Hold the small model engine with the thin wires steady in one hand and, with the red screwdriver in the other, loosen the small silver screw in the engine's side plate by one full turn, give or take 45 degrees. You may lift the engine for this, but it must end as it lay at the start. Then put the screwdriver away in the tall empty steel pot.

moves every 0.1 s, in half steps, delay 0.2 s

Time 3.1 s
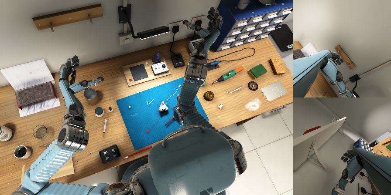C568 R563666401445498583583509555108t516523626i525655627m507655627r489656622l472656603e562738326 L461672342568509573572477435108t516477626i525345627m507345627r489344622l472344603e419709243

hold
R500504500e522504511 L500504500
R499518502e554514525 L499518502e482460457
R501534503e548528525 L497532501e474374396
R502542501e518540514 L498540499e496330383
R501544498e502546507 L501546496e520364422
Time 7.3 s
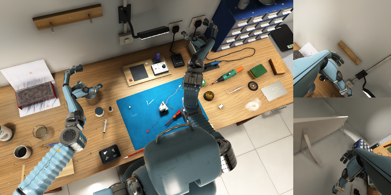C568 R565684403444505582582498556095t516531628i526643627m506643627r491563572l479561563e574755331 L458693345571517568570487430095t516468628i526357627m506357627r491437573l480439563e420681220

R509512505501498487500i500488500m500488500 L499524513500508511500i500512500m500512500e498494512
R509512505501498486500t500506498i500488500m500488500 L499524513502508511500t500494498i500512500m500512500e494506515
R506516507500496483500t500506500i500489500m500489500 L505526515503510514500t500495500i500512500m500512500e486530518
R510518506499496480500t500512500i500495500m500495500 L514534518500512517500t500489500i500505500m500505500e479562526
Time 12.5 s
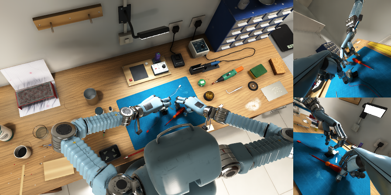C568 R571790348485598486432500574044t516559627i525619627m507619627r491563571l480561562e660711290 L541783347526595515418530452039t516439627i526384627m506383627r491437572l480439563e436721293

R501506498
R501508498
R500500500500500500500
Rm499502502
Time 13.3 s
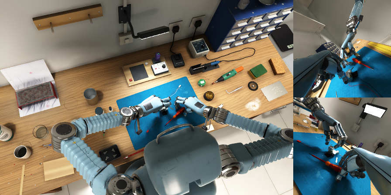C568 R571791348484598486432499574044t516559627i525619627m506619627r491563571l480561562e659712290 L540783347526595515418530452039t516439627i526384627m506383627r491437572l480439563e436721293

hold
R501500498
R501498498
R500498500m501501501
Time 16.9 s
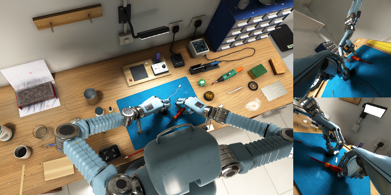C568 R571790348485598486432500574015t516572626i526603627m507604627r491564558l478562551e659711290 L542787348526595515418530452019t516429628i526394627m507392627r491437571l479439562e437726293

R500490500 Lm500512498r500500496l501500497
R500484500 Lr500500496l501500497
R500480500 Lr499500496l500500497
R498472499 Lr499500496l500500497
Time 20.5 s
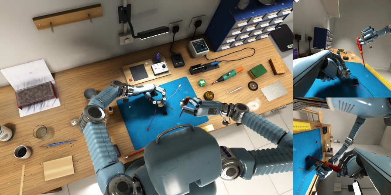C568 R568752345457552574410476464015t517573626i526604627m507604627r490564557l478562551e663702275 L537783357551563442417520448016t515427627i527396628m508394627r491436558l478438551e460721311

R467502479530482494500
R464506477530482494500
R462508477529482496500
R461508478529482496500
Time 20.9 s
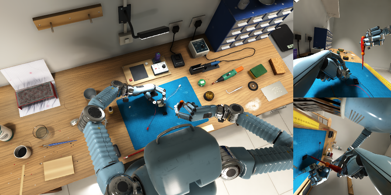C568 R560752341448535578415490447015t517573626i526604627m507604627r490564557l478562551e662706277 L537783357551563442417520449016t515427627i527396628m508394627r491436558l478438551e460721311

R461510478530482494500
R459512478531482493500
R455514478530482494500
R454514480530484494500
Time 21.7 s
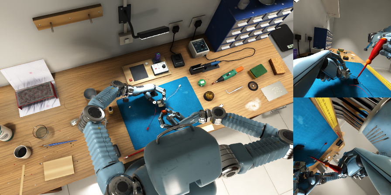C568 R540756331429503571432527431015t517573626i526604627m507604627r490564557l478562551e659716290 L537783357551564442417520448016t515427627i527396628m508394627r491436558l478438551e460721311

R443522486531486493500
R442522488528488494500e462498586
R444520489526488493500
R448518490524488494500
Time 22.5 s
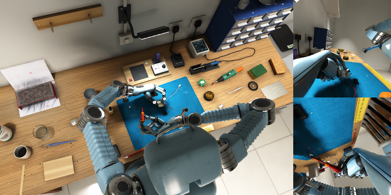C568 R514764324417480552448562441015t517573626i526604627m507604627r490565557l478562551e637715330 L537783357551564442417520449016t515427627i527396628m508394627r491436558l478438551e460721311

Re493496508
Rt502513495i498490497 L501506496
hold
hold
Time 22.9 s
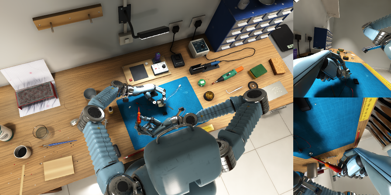C568 R512765324416480550450565443015t517573626i526604627m507604627r490565557l478562551e633713334 L537783357551563442417520449016t515427627i527396628m508394627r491436558l478438551e459721311

hold
hold
hold
hold
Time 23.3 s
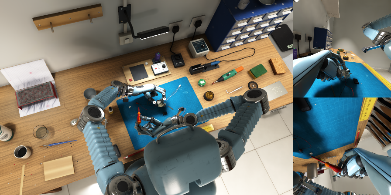C568 R512765324416480550450565443015t517573626i526604627m507604627r490565557l478562551e633713334 L537783357551563442417520449016t515427627i527396628m508394627r491436558l478438551e459721311

hold
hold
hold
hold
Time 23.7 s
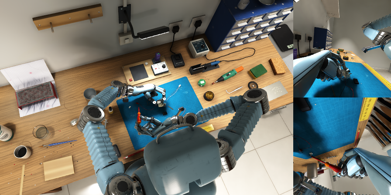C568 R512765324416480550450565443015t517573626i526604627m507604627r490565557l478562551e633713334 L537783357551563442417520449016t515427627i527396628m508394627r491436558l478438551e459721311

hold
hold
hold
hold
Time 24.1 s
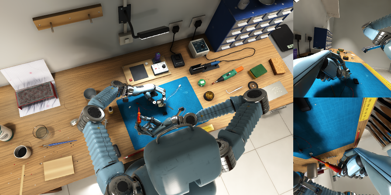C568 R512765324416480550450565443015t517573626i526604627m507604627r490565557l478562551e633713334 L537783357551563442417520449016t515427627i527396628m508394627r491436558l478438551e459721311

hold
hold
hold
hold
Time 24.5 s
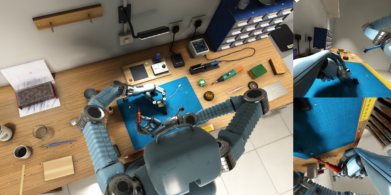C568 R512765324416480550450565443015t517573626i526604627m507604627r490565557l478562551e633713334 L537783357551563442417521449016t515427627i527396628m508394627r491436558l478438551e459721311

hold
hold
hold
hold
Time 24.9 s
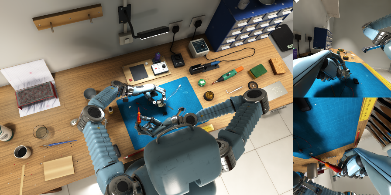C568 R512765324416480550450565443015t517573626i526604627m507604627r490565557l478562551e633713334 L537783357551563442417521449016t515427627i527396628m508394627r491436558l478438551e459721311

hold
hold
hold
hold
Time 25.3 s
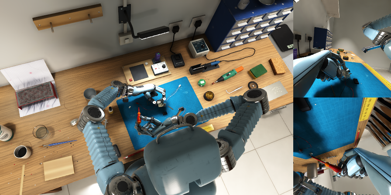C568 R512765324416480550450565443015t517573626i526604627m507604627r490565557l478562551e633713334 L537783357551563442417521449016t515427627i527396628m508394627r491436558l478438551e459721311

hold
hold
hold
hold
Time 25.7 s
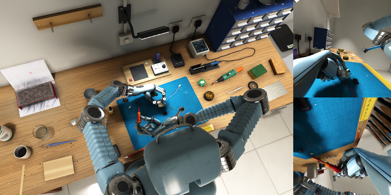C568 R512765324416480550450565443015t517573626i526604627m507604627r490565557l478562551e633713334 L537783357551563442417521449016t515427627i527396628m508394627r491436558l478438551e459721311

hold
hold
hold
hold
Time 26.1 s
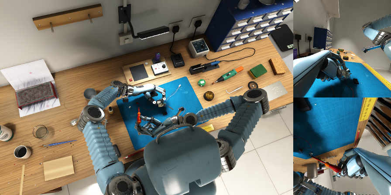C568 R512765324416480550450565443015t517573626i526604627m507604627r490565557l478562551e633713334 L537783357551563442417521449016t515427627i527396628m508394627r491436558l478438551e459721311

hold
hold
hold
R520492499499488491500
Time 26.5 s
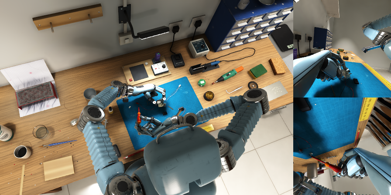C568 R512765324416480550450565443015t517573626i526604627m507604627r490565557l478562551e633713334 L537783357551563442417521449016t515427627i527396628m508394627r491436558l478438551e459721311

R540484501498476482500
R547482501498472478500 L503506497
R547482501500472478500
R546480503499472480500
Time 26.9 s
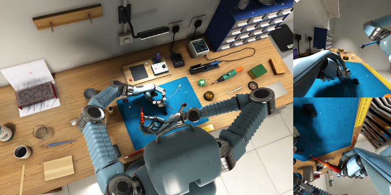C568 R517763323409488540463568437015t517573626i526604627m507604627r490565557l478562551e636707332 L537783357551563442417521449016t515427627i527396628m508394627r491436558l478438551e459721311

R546480503497472480500
R544480502500472478500
R542480503500472478500
R542480503498472478500
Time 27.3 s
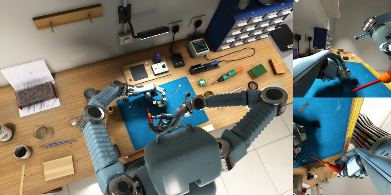C568 R527760323402504520489571431015t517573626i526604627m507604627r490565557l478562551e640696328 L537783357551563442417520449016t515427627i527396628m508394627r491436558l478438551e459721311

R541480505498472478500
R541478505499472480500
R539478504499472480500
R538480506500472478500
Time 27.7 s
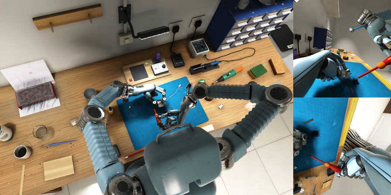C568 R538756322403522496519570431015t517573626i526604627m507604627r490565557l478562551e639689328 L537783357551563442417520449016t515427627i527396628m508394627r491436558l478438551e459721311

R536480506498470478500
R535480505498470478500
R532480506500472478500
R527484508500472478500
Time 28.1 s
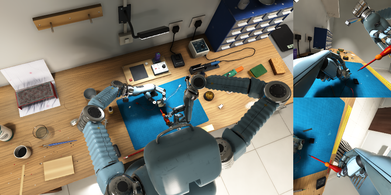C568 R546753322409536478541565436015t517573626i526604627m507604627r490565557l478562551e637688331 L537783357551563442417520449016t515427627i527396628m508394627r491436558l478438551e459721311

R520490510502472477500
R508496512504472478500
R497502514505474476500
R492508514505474476500t500513495m499491497
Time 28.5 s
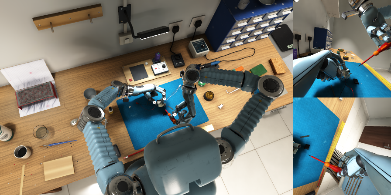C568 R552750324423550460564557448015t517573626i526604627m507604627r490565557l478562551e630688337 L537783357551563442417520449016t515427627i527396628m508394627r491436558l478438551e459721311

R490512515507474477500
R488518521506476479500
R485524527507478481500
R491518518504486489500
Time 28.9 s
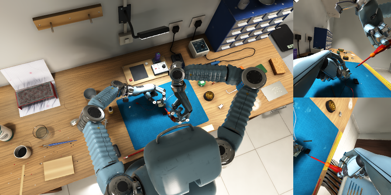C568 R551754327445565448583544466015t516573626i525603627m507604627r490565557l478562551e613691348 L537783357551564442417520449016t515427627i527396628m508394627r491436558l478438551e459721311

hold
hold
hold
hold
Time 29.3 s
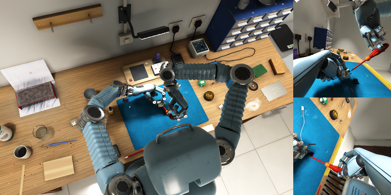C568 R550756330451569446587540473015t516573626i525603627m507604627r490565557l478562551e607692350 L537783357551563442417520449016t515427627i527396628m508394627r491436558l478438551e459721311

hold
hold
R495500502
R492500503
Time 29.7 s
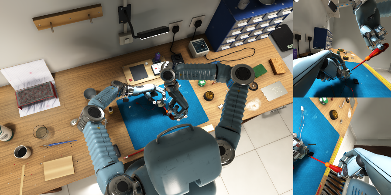C568 R550756330451569446587540472015t516573626i525603627m507604627r490565557l478562551e607692350 L537783357551563442417520449016t515427627i527396628m508394627r491436558l478438551e459721311

R494502504
R498504506
hold
R499502502
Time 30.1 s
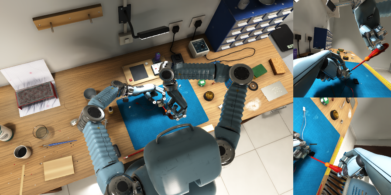C568 R549757330451569446587540472015t516573626i525603627m507604627r490565557l478562551e606693351 L537783357551563442417520449016t515427627i527396628m508394627r491436558l478438551e459721311

hold
hold
hold
R500500500
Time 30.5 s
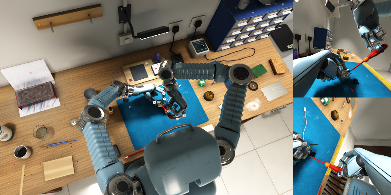C568 R548757331451569446587540472015t516573626i525603627m507604627r490565557l478562551e606693351 L537783357551563442417520449016t515427627i527396628m508394627r491436558l478438551e459721311

R499500502
R499502502
hold
R500500500
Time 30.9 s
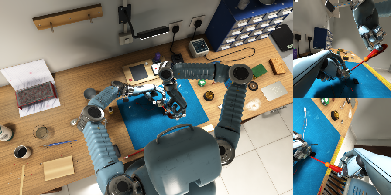C568 R548757331451569446587540472015t516573626i525603627m507604627r490565557l478562551e606693351 L537783357551563442417520449016t515427627i527396628m508394627r491436558l478438551e459721311

hold
hold
hold
R500500500
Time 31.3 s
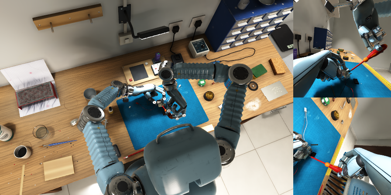C568 R548757331451569446587540472015t516573626i525603627m507604627r490565557l478562551e606693351 L537783357551563442417520449016t515427627i527396628m508394627r491436558l478438551e459721311

R499500502
R499502502
R499504502
R499504504
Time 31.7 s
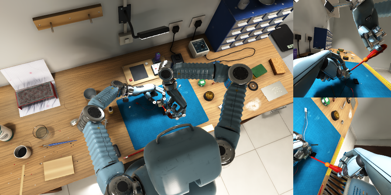C568 R548757332451569446587540472015t516573626i525603627m507604627r490565557l478562551e606693351 L537783357551563442417520449016t515427627i527396628m508394627r491436558l478438551e459721311

hold
Rt503513495
R501502503
hold
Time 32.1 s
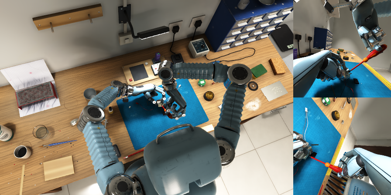C568 R548758332451568446587540472015t515572626i525603627m507604627r490565557l478562551e605694351 L537783357551564442417520448016t515427627i527396628m508394627r491436558l478438551e459721311

hold
hold
R499502502500502500500
R502502501499512508500
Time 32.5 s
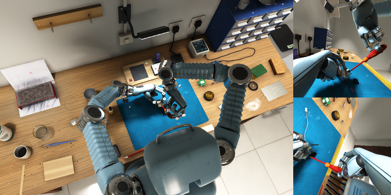C568 R548758332451568446587540473015t516572626i525603627m507604627r490565557l478562551e605694351 L537783357551564442417520448016t515427627i527396628m508394627r491436558l478438551e459721311

R504504500497524518500
R509506499495528524500
R507506498495528524500
R505506498495528524500 L501506496
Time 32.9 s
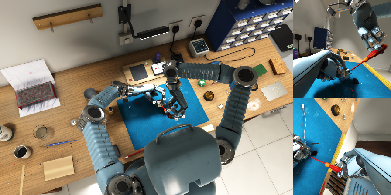C568 R548758331437561452577549460015t516572626i525603627m507604627r490565557l478562551e615694347 L537783357551564442417520448016t514427627i527396628m508394627r491436558l478438551e459721311

R505508498493528523500
R505506498492528525500e556494462 L503506497
R505506498495528524500
R503508497495528524500
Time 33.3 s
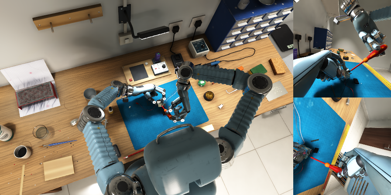C568 R548758331418545465557559443015t516572626i525603627m507604627r490565557l478562551e627693340 L537783357551564442417520448016t514427627i527396628m508394627r491436558l478438551e460721311

R503508497493528523500
R503506497495528524500
R501506496495528524500
R501506496495526524500
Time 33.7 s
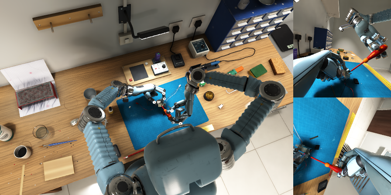C568 R548759331407531479536564432015t516572626i525603627m507604627r490565557l478562551e635693333 L537783357551563442417520448016t514427627i527396628m508394627r491436558l478438551e460721311

R501506496495526524500
R501506496493528523500
R501506496493528523500
R500506496495528524500
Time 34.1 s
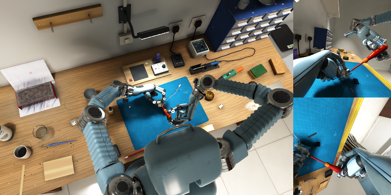C568 R548759330401510501506565424015t516572626i525603627m507604627r490565557l478562551e644691323 L537783357551563442417520448016t514427627i527396628m508394627r491436558l478438551e460721311

R500506496495528524500
R500506496493528523500
R497506497493528523500
R497504497495526524500
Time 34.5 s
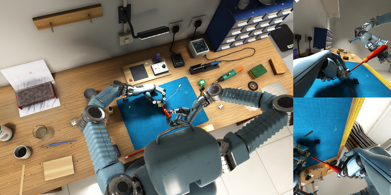C568 R548759330403493522478560423015t516572626i525603627m507604627r490565557l478562551e648691317 L537783357551564442417520448016t514427627i527396628m508394627r491436558l478438551e460721311

R497504497495526524500
R496506494493528523500
R496506494494528521500
R495504496496526522500e505526493
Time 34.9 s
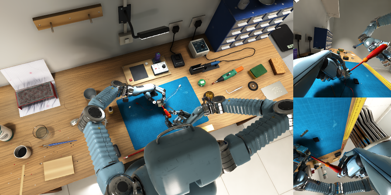C568 R547759330410479539456551427015t516572626i525603627m507604627r490565557l478562551e650693314 L537783357551564442417520448016t514427627i527396628m508394627r491436558l478438551e460721311

R494504498495526524500
R493504497492528525500
R494504498493528523500
R494504498495528524500
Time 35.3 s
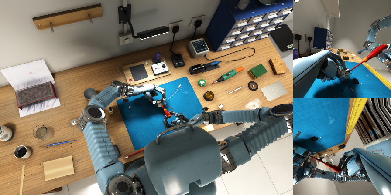C568 R547760330425466557434539436015t516572626i525603627m507604627r490565557l478562551e651699312 L537783357551564442417520448016t514427627i527396628m508394627r491436558l478438551e460721311

R494504498496526522500
R496502500497516514500
hold
hold
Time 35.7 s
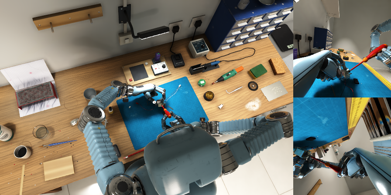C568 R547760329444458571417524450015t516572626i525603627m507604627r490565557l478562551e653711308 L537783357551564442417520448016t514427627i527396628m508394627r491436558l478438551e460721311

hold
R508480484500492494500
R517460468502484488500
R515464472506478485500
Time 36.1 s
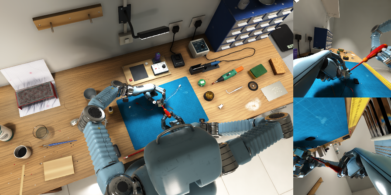C568 R547758328443459571418525449015t516572626i525603627m507603627r490565557l478562551e653709308 L537783357551563442417520449016t515427627i527396628m508394627r491436558l478438551e460721311

R512482485507474483500
R508490495505472481500
R501492496506474479500
R477500498509480478500
